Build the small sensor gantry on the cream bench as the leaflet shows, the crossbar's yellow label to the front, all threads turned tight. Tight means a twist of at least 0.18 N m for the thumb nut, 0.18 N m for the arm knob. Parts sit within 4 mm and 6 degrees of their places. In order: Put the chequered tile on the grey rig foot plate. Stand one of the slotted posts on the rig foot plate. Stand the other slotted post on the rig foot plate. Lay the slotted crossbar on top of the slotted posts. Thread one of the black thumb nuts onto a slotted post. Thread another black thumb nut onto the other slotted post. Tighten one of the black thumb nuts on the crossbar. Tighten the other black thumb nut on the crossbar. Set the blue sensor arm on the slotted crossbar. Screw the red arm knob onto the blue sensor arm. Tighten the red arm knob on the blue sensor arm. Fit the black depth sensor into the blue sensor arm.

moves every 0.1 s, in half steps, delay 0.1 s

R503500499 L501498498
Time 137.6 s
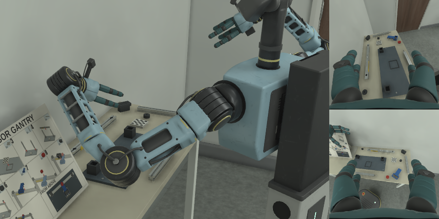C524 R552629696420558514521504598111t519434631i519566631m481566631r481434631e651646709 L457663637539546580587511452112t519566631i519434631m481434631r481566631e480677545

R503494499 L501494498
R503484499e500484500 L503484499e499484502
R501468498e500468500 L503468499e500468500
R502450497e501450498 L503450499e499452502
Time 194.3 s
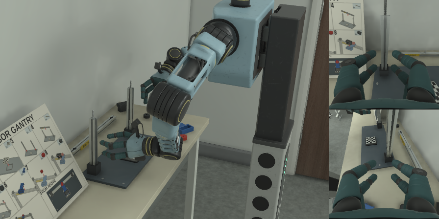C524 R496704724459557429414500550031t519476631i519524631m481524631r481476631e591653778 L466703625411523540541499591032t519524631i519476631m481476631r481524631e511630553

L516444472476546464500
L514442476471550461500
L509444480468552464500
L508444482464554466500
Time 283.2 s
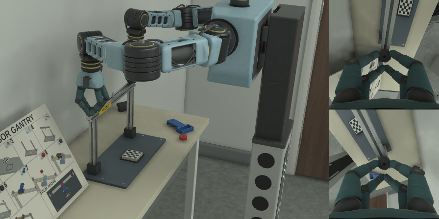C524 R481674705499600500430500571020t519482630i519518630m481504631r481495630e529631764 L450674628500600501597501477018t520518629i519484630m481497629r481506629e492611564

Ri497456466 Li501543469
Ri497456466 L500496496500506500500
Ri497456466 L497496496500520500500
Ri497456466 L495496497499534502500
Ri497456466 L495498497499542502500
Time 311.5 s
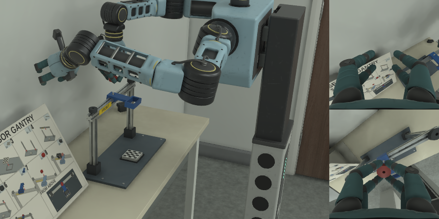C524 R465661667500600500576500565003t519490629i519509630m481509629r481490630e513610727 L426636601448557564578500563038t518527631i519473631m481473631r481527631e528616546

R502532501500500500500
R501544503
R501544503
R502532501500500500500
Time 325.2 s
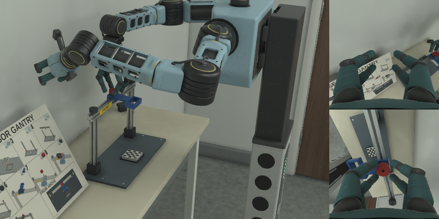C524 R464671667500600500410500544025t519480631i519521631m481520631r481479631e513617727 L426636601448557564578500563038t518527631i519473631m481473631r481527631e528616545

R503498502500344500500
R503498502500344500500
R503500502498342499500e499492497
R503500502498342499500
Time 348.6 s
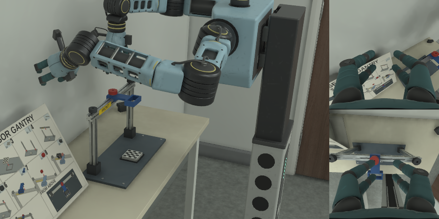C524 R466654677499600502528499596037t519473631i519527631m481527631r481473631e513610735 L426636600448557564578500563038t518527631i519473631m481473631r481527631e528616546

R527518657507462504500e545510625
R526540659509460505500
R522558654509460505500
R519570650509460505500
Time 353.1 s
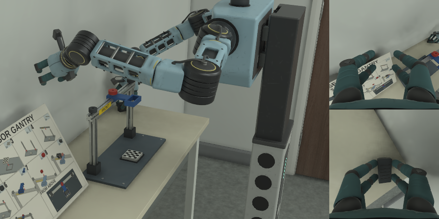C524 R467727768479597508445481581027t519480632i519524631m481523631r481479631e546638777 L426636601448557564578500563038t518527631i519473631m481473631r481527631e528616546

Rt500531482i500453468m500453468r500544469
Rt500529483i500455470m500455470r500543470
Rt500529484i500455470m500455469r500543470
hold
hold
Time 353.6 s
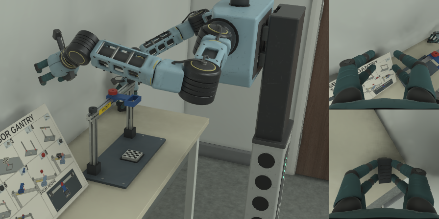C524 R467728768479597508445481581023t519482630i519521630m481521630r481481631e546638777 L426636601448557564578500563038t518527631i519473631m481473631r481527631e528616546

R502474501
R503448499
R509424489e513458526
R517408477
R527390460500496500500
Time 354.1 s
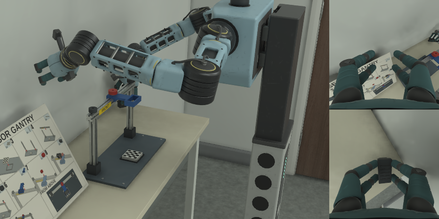C524 R468719767479597508445481581023t519482630i519521630m481521630r481481631e548633780 L426636601448557564578500563038t518527631i519473631m481473631r481527631e528616545

R533372445498492499500
R537362429497488498500
R538358418497484498500
R538362407497482498500e506452510
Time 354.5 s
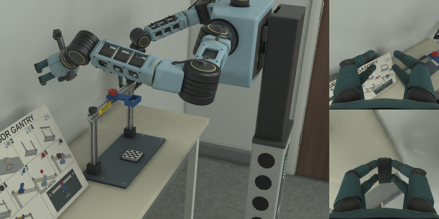C524 R473699758478597506441482579023t519482630i519521630m481521630r481481631e553625785 L426636601448557564578500563038t518527631i519473631m481473631r481527631e527616545

R537366397495480497500e490454501
R535374387495478497500e478456495
R533384379496476495500e464458487
R532394369496474495500
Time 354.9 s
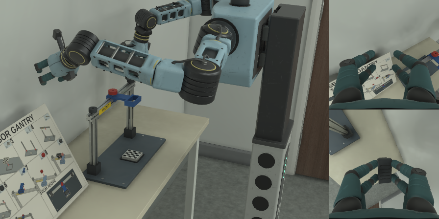C524 R477680743478598502434483573023t519482630i519521630m481521630r481481631e552619786 L426636601448557564578500563038t518527631i519473631m481473631r481527631e527616545

R529404361495474493500
R525418352495472493500
R521432342495472493500
R517448338496472495500
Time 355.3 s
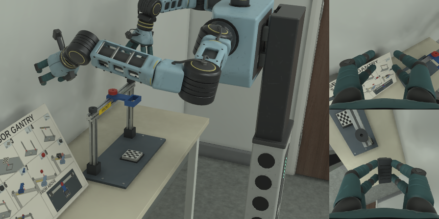C524 R482664721481598498424487563023t519482630i519521630m481521630r481481631e542613780 L426636601448557564578500563038t518527631i519473631m481473631r481527631e527616546

R513464333496472495500e404480401
R510482329497470494500e408484389
R506498329497472494500e416492380
R500516335497474494500i500455469r500543468e425504371
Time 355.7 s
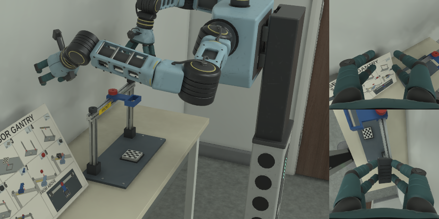C524 R484658694485599494414490550023t519482630i519521630m481521630r481481631e527610766 L426636601448557564578500563038t518527631i519473631m481473631r481527631e527617546

R497528345496476495500e438512369
R495534369497480496500
R496534397497484498500
R497524436
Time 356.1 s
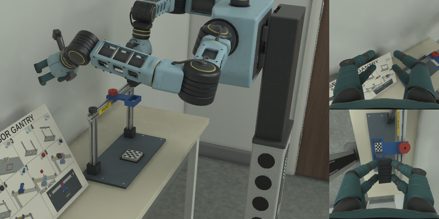C524 R483661669490599491408494538023t519482630i519521630m481521630r481481630e516611745 L426636600448557564578500563038t518527631i519473631m481473631r481527631e527616545

R500514468497494501500
hold
hold
hold
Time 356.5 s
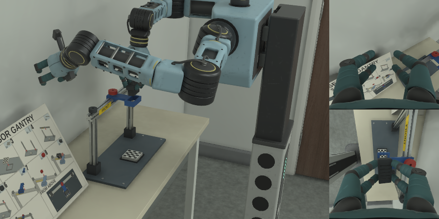C524 R482664661491599490406495534023t519482630i519521630m481521630r481481630e514613738 L426636601448557564578500563038t518527631i519473631m481473631r481527631e528616546

hold
R503502499501500503500
R503506499500500504500
R503510499501502507500
R504512500502502508500
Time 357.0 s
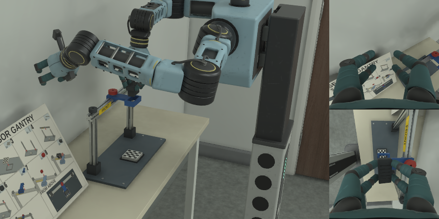C524 R482665660490599490406494534023t519482630i519521630m481521630r481481630e514613738 L426636600448557564578500563038t518527631i519473631m481473631r481527631e527616545

R504512500501502507500
R504512500
R502512501501500503500
R502514501
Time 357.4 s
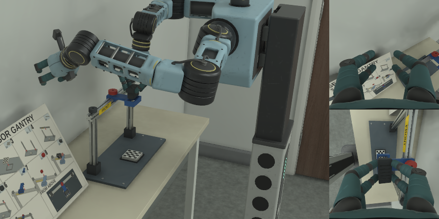C524 R482667660486599491407490535023t519482630i519521630m481521630r481481630e514613738 L426636600448557564578500563038t518527631i519473631m481473631r481527631e527616545

R502514501
R503514502
R503514502
R503516502
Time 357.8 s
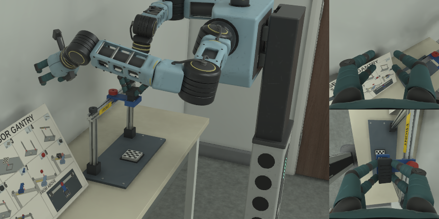C524 R482669660486599491407490535023t519482630i519521630m481521630r481481630e514614738 L426636601448557564578500563038t518527631i519473631m481473631r481527631e527616545

R502518501
R501520503
R499522502t500528485m500455468r500543469
R498522503
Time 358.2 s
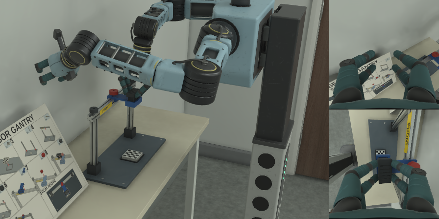C524 R483671660486599491407490535023t519482630i519521630m481521630r481481630e514615738 L426636601448557564578500563038t518527631i519473631m481473631r481527631e527616546

R496524503
R495524504
R495524504
R495526504t500530483i500456470m500456470
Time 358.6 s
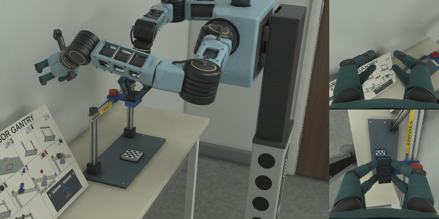C524 R482673660486599491407490535023t519482630i519521630m481520630r481481630e514616738 L426636601448557564578500563038t518527631i519473631m481473631r481527631e527616546

R493526505
hold
hold
hold
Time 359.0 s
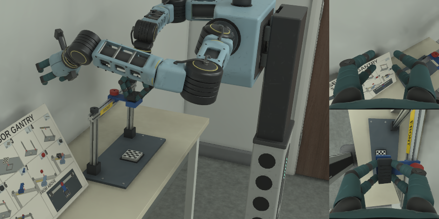C524 R483673660486599491407490535023t519482630i519521630m481520630r481481629e514617738 L427635600448557564578500563038t518527631i519473631m481473631r481527631e527616546

R490524506
R489528508
R489530508
R487532507
hold
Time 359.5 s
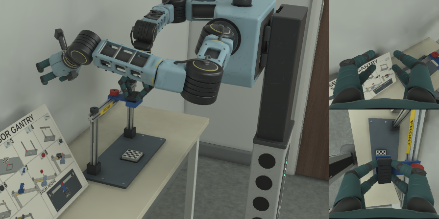C524 R483673660486599491407490535023t519482630i519521630m481520630r481481629e514617738 L427635600448557564578500563038t518527631i519473631m481473631r481527631e527616546

R486532508
R494502503500500500500
R495502504
hold
hold
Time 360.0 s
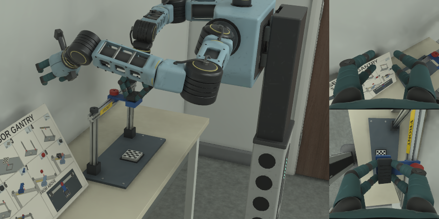C524 R483673660487599492407491535023t519482630i519521630m481520630r481481629e514617737 L426636600448557564578500563038t518527631i519473631m481473631r481527631e527616546

L503498502
hold
hold
hold
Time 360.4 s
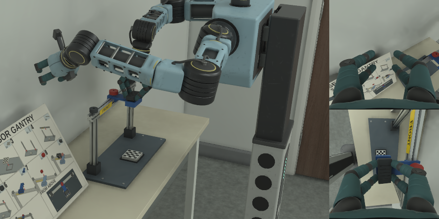C524 R482673660487599491407491535023t519482630i519521630m481520630r481481629e514617738 L426636600448557564578500563038t518527631i519473631m481473631r481527631e527616546

R500504504498500503500t500525488i500462479m500463479r500537479
R501502503t500510496i500484494m500484494r500516494
R501500503t500499500i500501500m500501500r500499500
R501500503502500501500t500497500i500503500m500503500r500497500
R499496502506500494500t500496500i500504500m500504500r500496500
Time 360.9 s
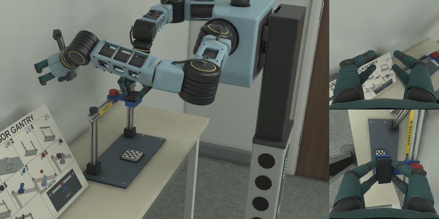C524 R482673660486599491407490535025t519480630i519522630m481521630r481479629e514617738 L426636600448557564578500563038t518527631i519473631m481473631r481527631e527616546

R500496500510502487500i500503500m500503500r500497500
R498494499512502482500t500498500
R501494498513502480500t500497500m500503500r500498500
Rt500496501i500502501m500503501r500497501
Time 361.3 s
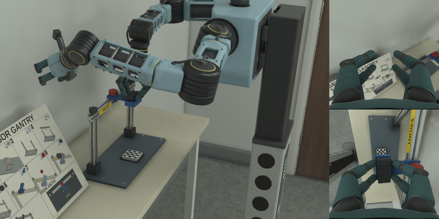C524 R482673660492600495407494535033t519476630i519526630m481525630r481476629e514616735 L426636601448557564578500563038t518527631i519473631m481473631r481527631e527616546

hold
Ri500502501m500502501
Rt500499500r500498501
hold
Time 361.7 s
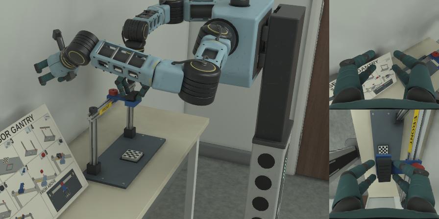C524 R482672660498600499407498535039t519473631i519528631m481528631r481473630e513616731 L426636600448557564578500563038t518527631i519473631m481473631r481527631e527616545

R502500501
Rt500504501i500495500m500495500r500504501
Rr500505500
R501498503t500504500i500495500m500495500r500505500
Rt500506500i500495500m500495500r500505500
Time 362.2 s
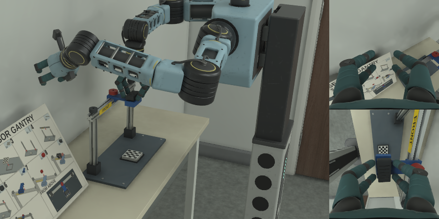C524 R482672660498600499407498535034t519475631i519525631m481525631r481474631e513616731 L426636600448557564578500563038t518527631i519473631m481473631r481527631e527616545

Rt500506500i500495500m500495500r500505500
Ri500495500m500495500r500505500
Rt500506498i500490497m500490497r500509497
Rt500519492i500471487m500471487r500528488
Rt499530483i500457472m500457472r500542473
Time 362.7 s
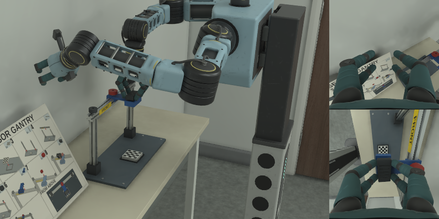C524 R481672660498600499406498535025t519479631i519521631m481521631r481479631e513616731 L426636600448557564578500563038t518527631i519473631m481473631r481527631e527616545

Rt499532481i500454467m500454467r500545468
Ri500454467
Rt500531483r500544469
hold
R503498502500500500500
R503500502
R503504502
R503506502
R502510501
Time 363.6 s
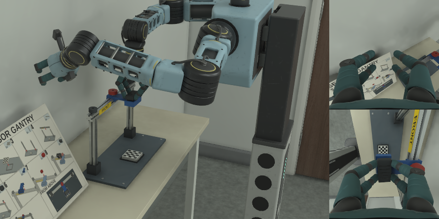C524 R482672660498600500407498535022t519481630i519520631m481520631r481481630e513616731 L426636600448557564578500563038t518527631i519473631m481473631r481527631e528616545

R501512503
R498514503
R495516504
R495518504
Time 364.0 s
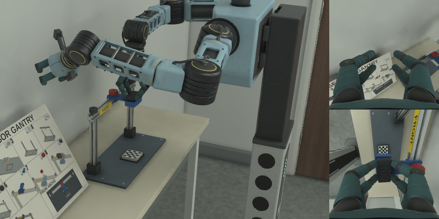C524 R482673660498600499406498535022t519481630i519520631m481520631r481481630e513616731 L426636600448557564578500563038t518527631i519473631m481473631r481527631e527616546

hold
hold
R498516503
R495518504
R495520504
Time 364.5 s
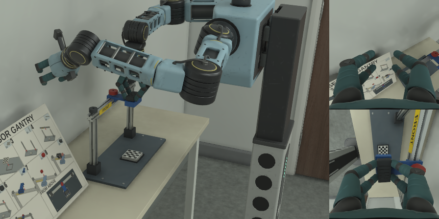C524 R482673660498600500406498535022t519481630i519520631m481520630r481481630e513617731 L426636600448557564578500563038t518527631i519473631m481473631r481527631e527616546

R494522506
R494524506
hold
hold
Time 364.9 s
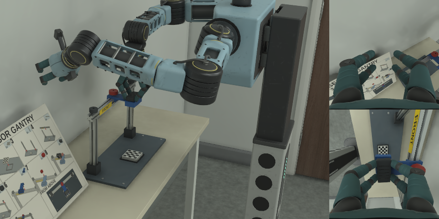C524 R482673660497600500406498535022t519480630i519519630m481519630r481480631e513617731 L427636600448557564578500563038t518527631i519473631m481473631r481527631e527616546

hold
R493514505i500456469m500456469
R493504505
R490500506
R487498507
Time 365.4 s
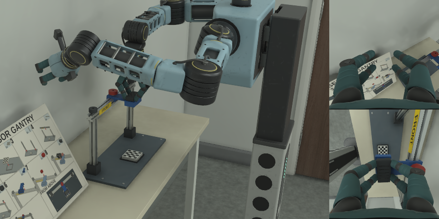C524 R481673660498600500406498535022t519480630i519519630m481519630r481480631e513617731 L426636600448557564578500563038t518527631i519473631m481473631r481527631e527616546

R487498507
R489498508
hold
hold
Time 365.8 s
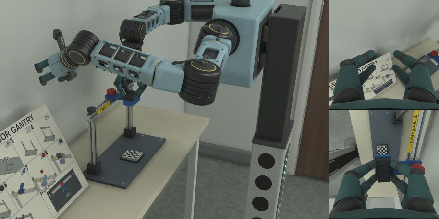C524 R480673661499600499406499535022t519480630i519519630m481519630r481480631e513617731 L426636600448557564578500563038t518527631i519473631m481473631r481527631e527616546

R498502503
R503502502
R507504499
R510504499
R510504499
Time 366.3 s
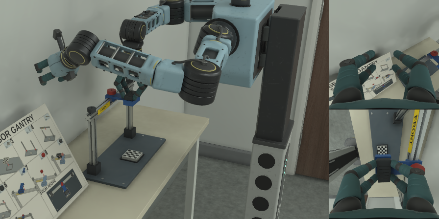C524 R480673661499600499406499535022t519480630i519519630m481519630r481480631e513617731 L426636601448557564578500563038t518527631i519473631m481473631r481527631e527616546

hold
hold
hold
hold
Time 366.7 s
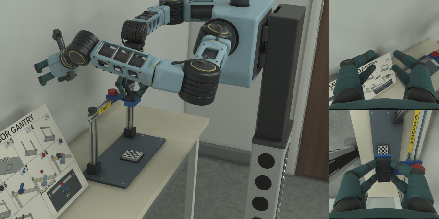C524 R481673660498600500407498535022t519480630i519519630m481519630r481480631e513617731 L426636601448557564578500563038t518527631i519473631m481473631r481527631e527616546

Rt500525488i500464479m500464479r500537479
Rt500509497i500486495m500487495r500514495
Rt500499500i500501500m500501500r500499500
Rt500497500i500503500m500503500r500497500
Rt500496500i500505500m500505500r500496500
Rt500493500i500509500m500509500r500493500
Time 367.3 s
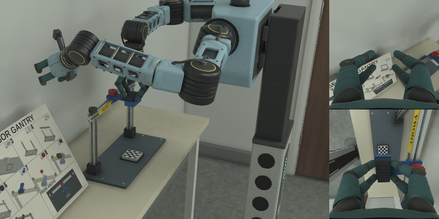C524 R481673660498600500407498535028t519477630i519522630m481521630r481477631e513617731 L426636601448557564578500563038t518527631i519473631m481473631r481527631e527616546

Rt500493501m500510501r500493500
Rt500496501i500506501m500510501r500496500
Rm500508501
Rm500507501
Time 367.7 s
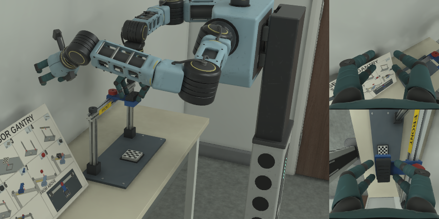C524 R481673660498600500407498536043t519470631i519529631m481530631r481471631e513617731 L426636601448557564578500563038t518527631i519473631m481473631r481527631e527616546

hold
Ri500499500m500502501
R502496501i500499500
R502474501m500500501
R503452504m500499500e498472499
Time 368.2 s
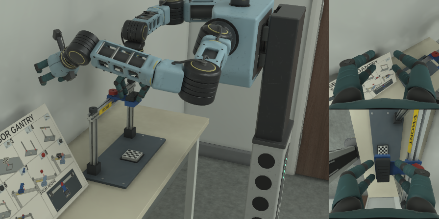C524 R481673660498600500407498536043t519470631i519530631m481533631r481471631e513617731 L426636600448557564578500563038t518527631i519473631m481473631r481527631e527616546

R502434517m500497500
R500428537m500496499
R497428571492502502500
R492428605483504506500
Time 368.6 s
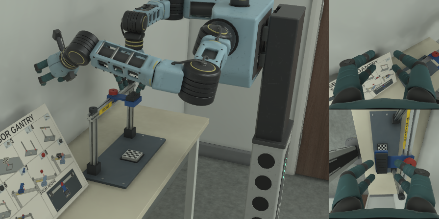C524 R481663663498600499407498536043t519470631i519530631m481531631r481471631e514611736 L426636600448557564578500563038t518527631i519473631m481473631r481527631e528616546

R492432630469506515500m500499500
R492438642459506521500
R493442649450508525500e605528673
R493446652443510528500e632538665
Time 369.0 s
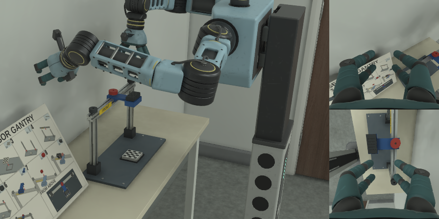C524 R478652683489598481408497539043t519470631i519530631m481530631r481471631e525613763 L426636601448557564578500563038t518527631i519473631m481473631r481527631e528616546

R494448659438512530500e657546649
R494450664435512530500e673548626
R493454665435512530500
R493458661438510530500
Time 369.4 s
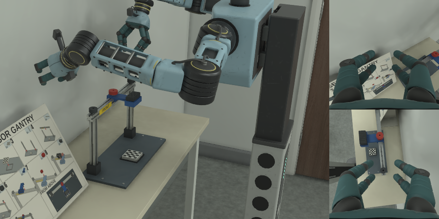C524 R477644704475585454410497544043t519470631i519530631m481530631r481471631e544618781 L426636601448557564578500563038t518527631i519473631m481473631r481527631e528616545

R492464642447510525500
R493472615459508521500
R496482573474506513500
R497492537
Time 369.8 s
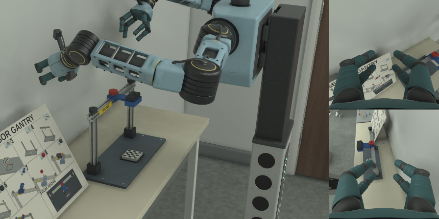C524 R475637727461563432413499549043t519470631i519530631m481530631r481471631e566623790 L426636601448557564578500563038t518527631i519473631m481473631r481527631e527616545

hold
hold
hold
hold
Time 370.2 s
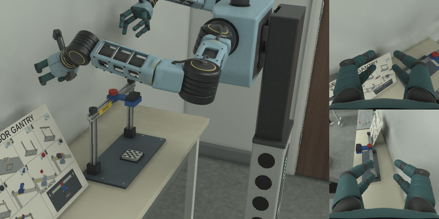C524 R474636732458558430414500551043t519470631i519530631m481530631r481471631e569624790 L426636601448557564578500563038t518527631i519473631m481473631r481527631e527616546

hold
hold
R504500500
hold
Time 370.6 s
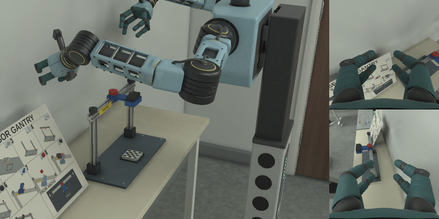C524 R474636732458558430414500551043t519470631i519530631m481530631r481471631e569624790 L426636601448557564578500563038t518527631i519473631m481473631r481527631e527616546

hold
hold
